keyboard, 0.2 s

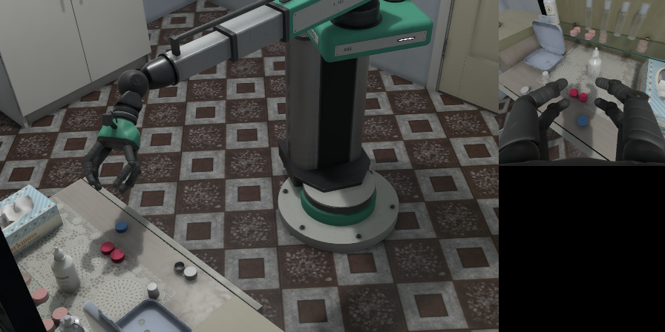R -359 891 1013, -19 50 -84, -98 0 22, 41, tips 18 -29 147, 18 28 147, -18 28 147, -18 -28 146. Camera 1742, -3 64 76, 100 5 0

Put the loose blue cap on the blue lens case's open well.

> f20
